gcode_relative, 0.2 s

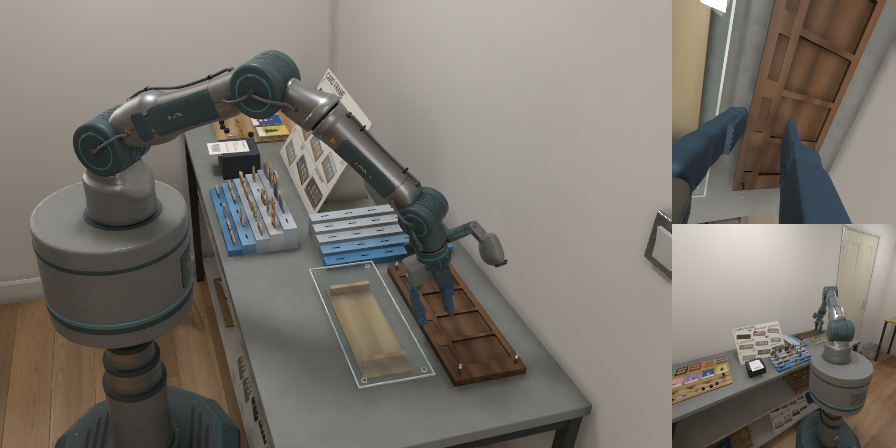R 709 -314 70, 29 5 -96, 94 15 29, 46. Base. Camera 317 -1439 974, 12 85 -52, 99 -12 3

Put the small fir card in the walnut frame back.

G91 G1 X-8.2 Y16.3 Z17.0 A0.1 B0.1 C0.5 S75.5
